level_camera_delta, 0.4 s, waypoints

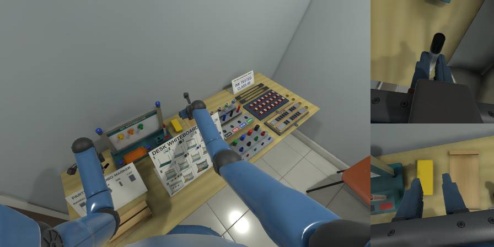R -12 725 651, -33 78 53, 82 -4 57, 33. L -443 796 315, -8 99 -9, 65 -2 -76, 13. Base. Head 0 52. Camera 897, 0 78 62, 100 0 0

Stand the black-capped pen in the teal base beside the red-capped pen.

L602452556541497470496 B500500500 E500500
